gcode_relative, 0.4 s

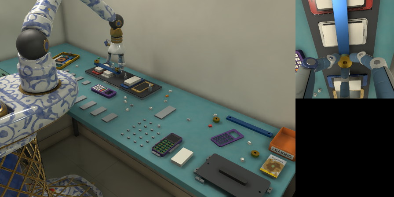R 543 54 867, -1 0 -100, 81 -59 -1, 23, tips 0 -19 146, 17 9 146, -17 10 146. Base. Camera -449 -952 1516, 67 54 -51, 63 -77 2

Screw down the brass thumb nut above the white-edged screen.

G91 G1 X-1.0 Y0.0 Z-0.8 A-0.6 B-0.4 C-50.2 S8.4
